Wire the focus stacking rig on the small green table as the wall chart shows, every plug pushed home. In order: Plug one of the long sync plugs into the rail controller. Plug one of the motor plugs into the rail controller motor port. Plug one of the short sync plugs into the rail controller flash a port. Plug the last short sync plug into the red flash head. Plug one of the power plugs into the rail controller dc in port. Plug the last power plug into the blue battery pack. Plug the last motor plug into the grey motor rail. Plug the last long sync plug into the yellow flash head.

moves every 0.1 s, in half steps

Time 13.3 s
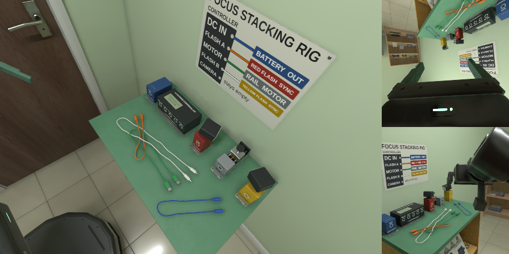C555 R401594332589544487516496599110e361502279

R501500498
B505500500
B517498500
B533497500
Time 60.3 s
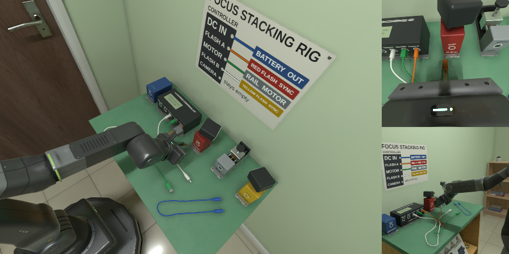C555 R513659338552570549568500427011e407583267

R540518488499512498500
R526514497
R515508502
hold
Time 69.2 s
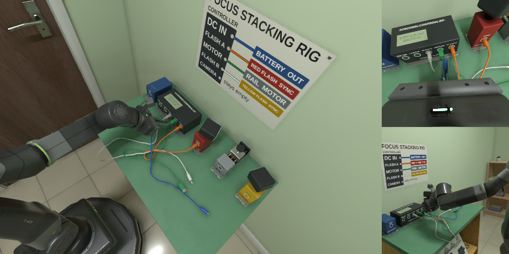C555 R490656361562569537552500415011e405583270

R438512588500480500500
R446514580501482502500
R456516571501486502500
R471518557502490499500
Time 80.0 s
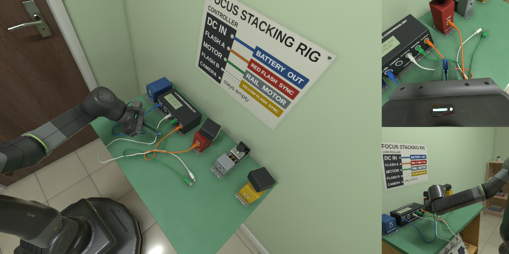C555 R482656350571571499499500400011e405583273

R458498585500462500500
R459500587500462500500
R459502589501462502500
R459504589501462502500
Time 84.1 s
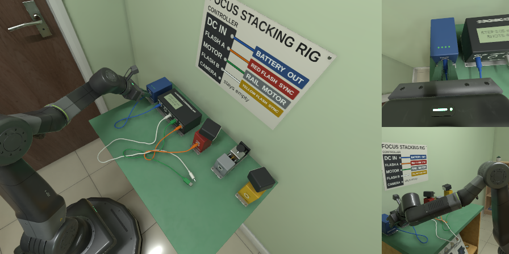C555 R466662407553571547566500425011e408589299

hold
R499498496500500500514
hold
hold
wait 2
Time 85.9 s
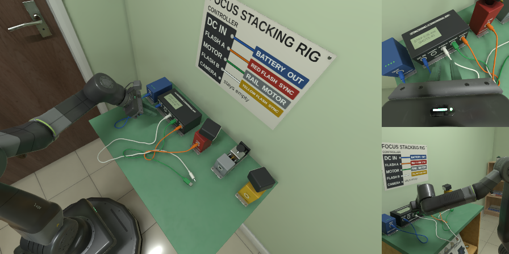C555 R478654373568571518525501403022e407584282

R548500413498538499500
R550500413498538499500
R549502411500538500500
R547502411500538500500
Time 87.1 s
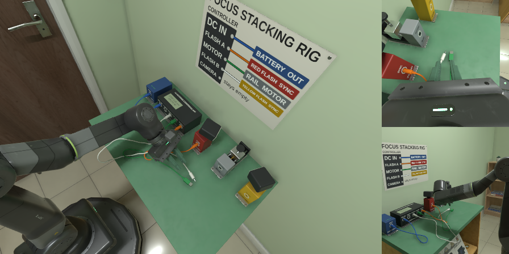C555 R510658316559571462446501416022e414584279

R527512452498518499500
R516512467498512499500
R510510481
R504506491
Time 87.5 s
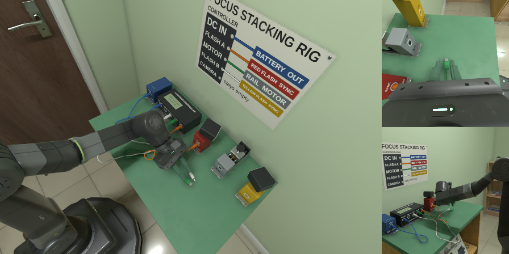C555 R514660310557570457440500420022e417585280

hold
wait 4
R498500501
hold
hold
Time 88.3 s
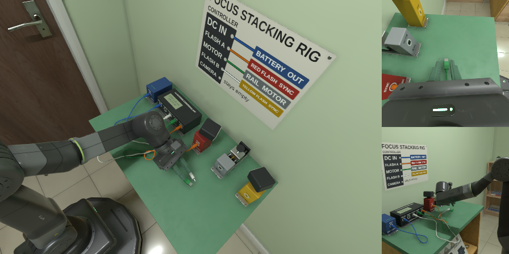C555 R514661309557570457440500420022e417585280

R500498500
hold
R500502500
R503512495500504500500
R506522492501506502500
R506530492501506502500
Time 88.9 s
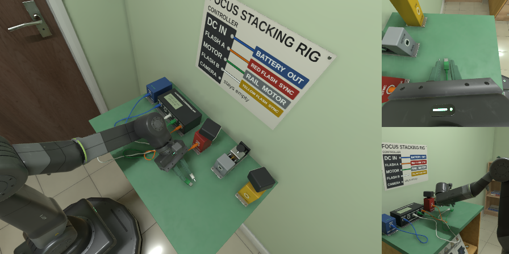C555 R515663309555571456438500422022e418585281

R505532495502504499500
R501532498
R499528498500502500500
R499520498
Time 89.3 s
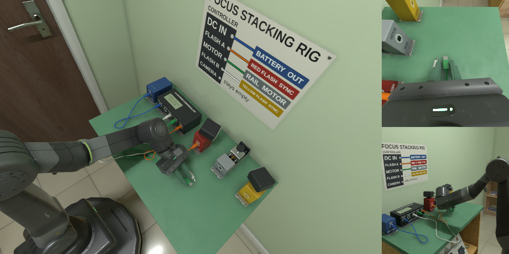C555 R515670308554571455436500423022e421586284

R499510498
R498504499
hold
hold
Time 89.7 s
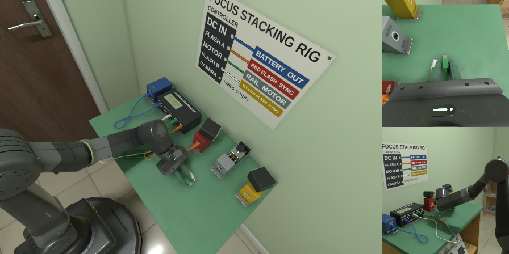C555 R515672308554571455436500423022e422586284

R500498500500500500478
hold
hold
hold
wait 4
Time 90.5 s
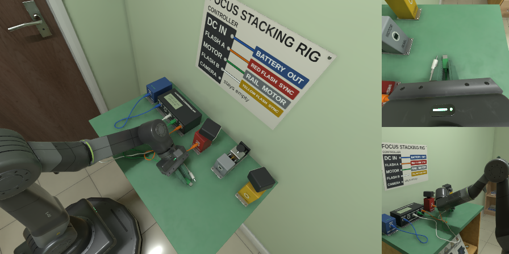C555 R515672308554571455436500423014e422586284

R506486492
R514472482
R531466461500498500500
R549470444500494500500
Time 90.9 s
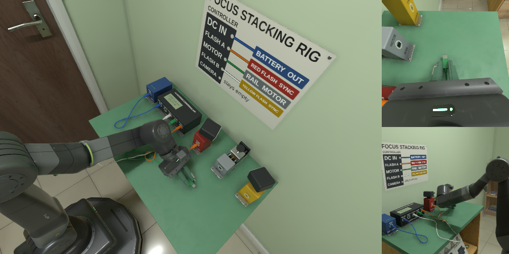C555 R519667304554571455436500423014e421586282

R561470433499488498500
R563466432499482498500
R559466441499474498500
R552470453499466498500
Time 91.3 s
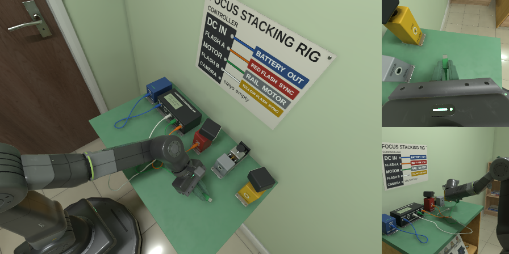C555 R532661290560571463447500415014e421585276

R540474469499464498500
R527480483500464500500
R519484493500464500500
R516488498500462500500
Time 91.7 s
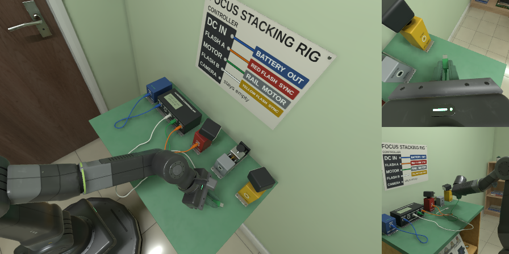C555 R539657286568571480472500404014e418584271

R511490501500462500500
R507492504500464500500
R506496509500464500500
R505498511500464500500
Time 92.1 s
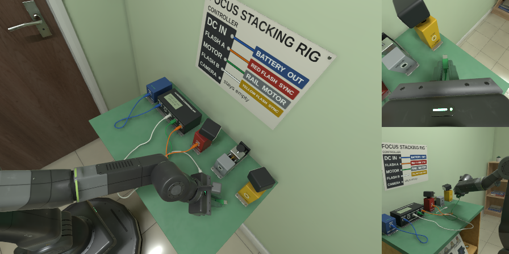C555 R541655287570571499499500400014e416583269

R504498514500464500500
R502500516500464500500
R501502520500462500500
R499504521500462500500
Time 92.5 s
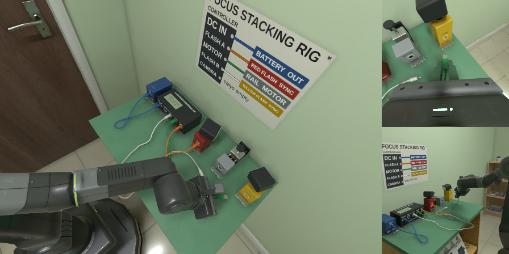C555 R542655290568571518526500403014e416583268

R498506525500462500500
R497506530500464500500
R495510536500464500500
R495514543500464500500
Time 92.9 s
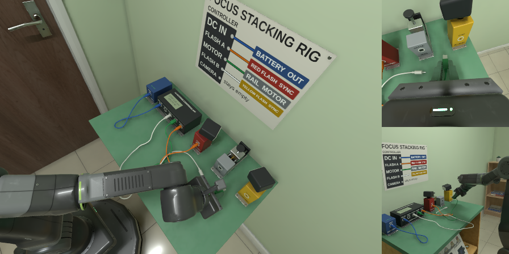C555 R542657295562571534547500412014e419584268

R491516554500468500500
R489518561500474500500
R488516557500484500500
R489510546
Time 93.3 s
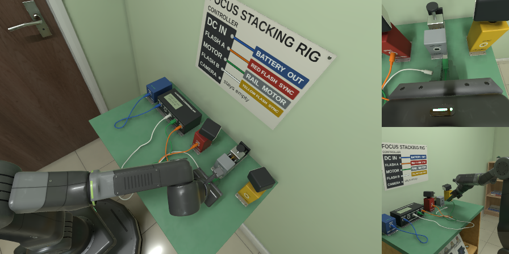C555 R540661308553571546566500424014e423585270

R492504531
R494502518
hold
R499500502
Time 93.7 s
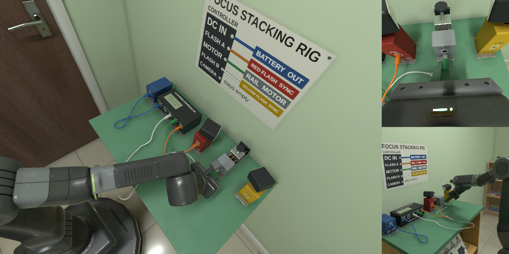C555 R539662313553571547566500425014e423585271

hold
hold
R503498503
R508498506499500498500
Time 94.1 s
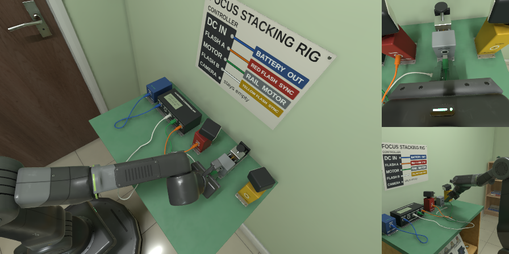C555 R540662313553571547566500425014e423585271

R510498508
R508498508
R509498510
R509498512
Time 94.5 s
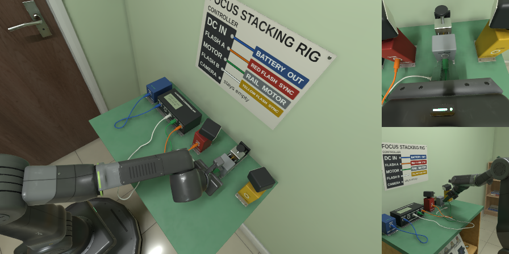C555 R542662315553571546566499425014e425585272

R514500513
R516500514
R516500514
R519500516
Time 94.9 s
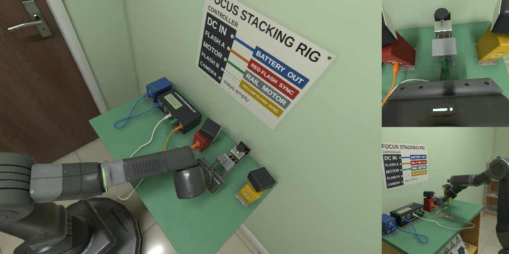C555 R544662317553571546566499425014e428586273

hold
R513500511503500497500
hold
hold
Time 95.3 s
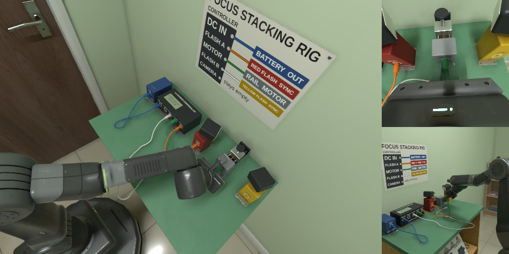C555 R544662317553571546566500425014e428586273

R505500505
R498500501
R496500499
R496498499
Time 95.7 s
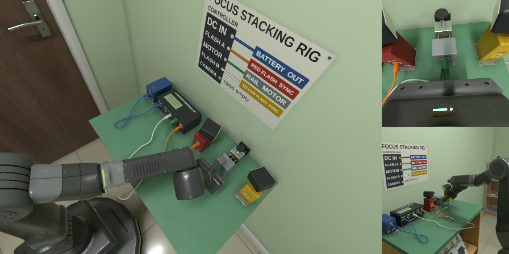C555 R544662317554570547566500425014e427586273

hold
hold
R498498499500500500514
hold
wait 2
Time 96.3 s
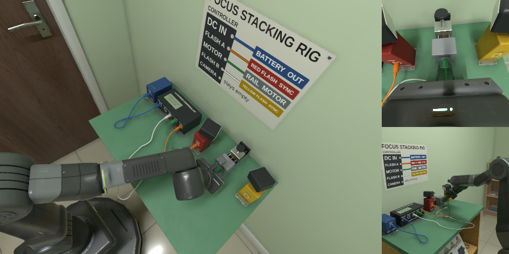C555 R544662317554570547566500425028e427586273

hold
hold
R493490496
R485472489
R479464485500508500500
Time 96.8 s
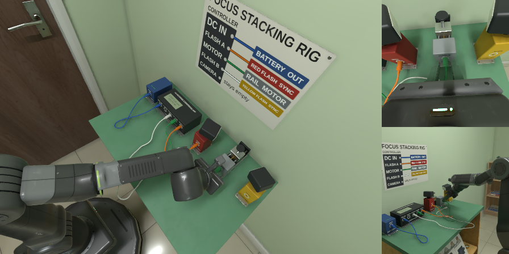C555 R542658315554570546565500424028e425585272

R478468487498522501500
R480476495498532501500
R484484500499536502500
R486490502499538502500
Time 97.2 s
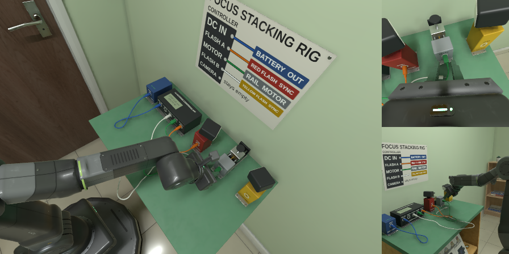C555 R538654314562572532546500411028e417584271

R486494504500538500500
R486496504500538500500
R488498503501538502500
R488498503501538502500
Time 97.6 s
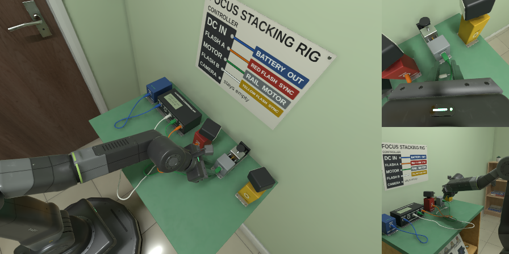C555 R535653315568572513520500402028e415584272

R488500503501538502500
R489500505501538502500
R491502504501538502500
R490502503501538502500
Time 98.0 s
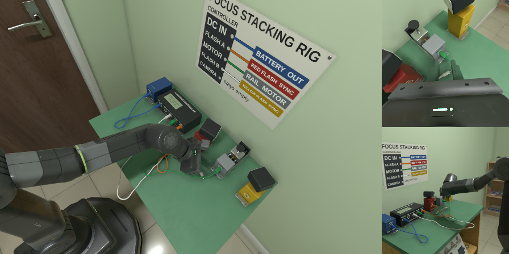C555 R533654316568573497495500400028e417584275

R488504503501538502500
R489506505501538502500
R489506505501538504500
R489508505501536504500
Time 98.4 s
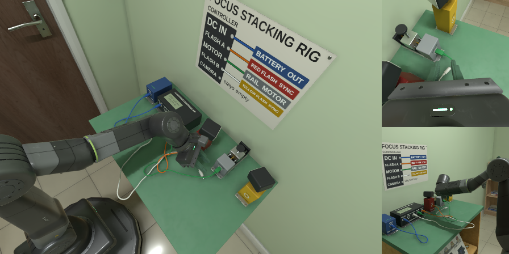C555 R531655317562575476464500407028e422586281

R489508505501536502500
R489510505501536502500
R490512503501532502500
R492512502501526502500
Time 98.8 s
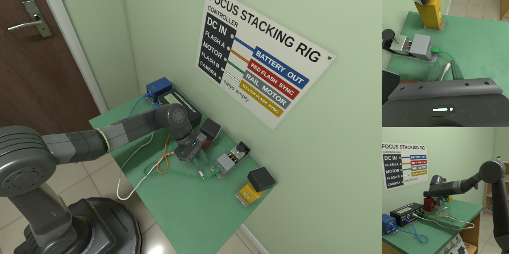C555 R529658318553576462442500418028e427588287

R492510502500520500500
R494512502502514499500
R496512501502508499500
R498508499
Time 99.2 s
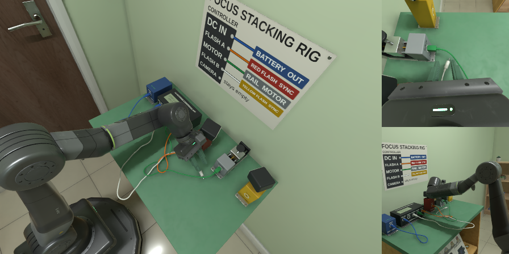C555 R528660318549576458435501424028e429589290

hold
hold
hold
R503510495
R507524494
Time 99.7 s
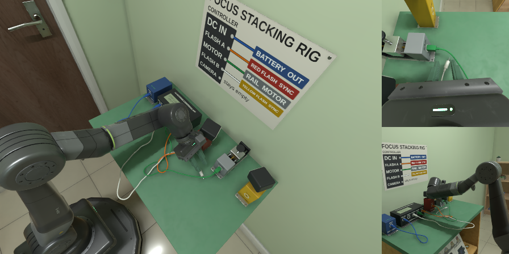C555 R528661318549576458435501424028e430590291

R507532494499498502500
R503534495
R501532498500500500500
R499528498
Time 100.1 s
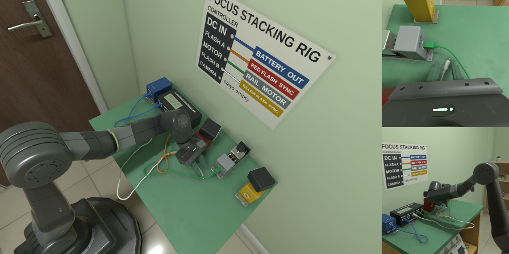C555 R530669317549576458435499424028e432591292

R498520499
R498512499
hold
hold
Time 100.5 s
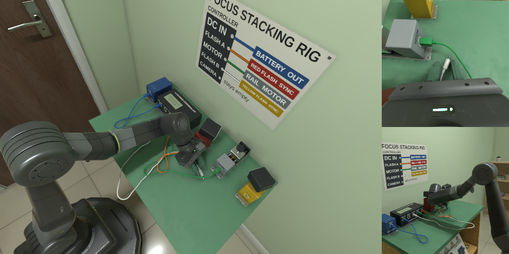C555 R530672317549576458435500424028e433591293

R498498499500500500472
hold
hold
R500500500
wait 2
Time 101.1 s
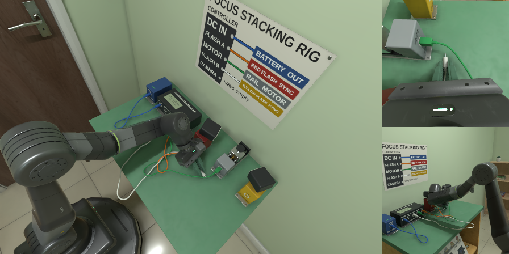C555 R530672317549576458435499424011e433591293

hold
hold
R494478500
R489454499
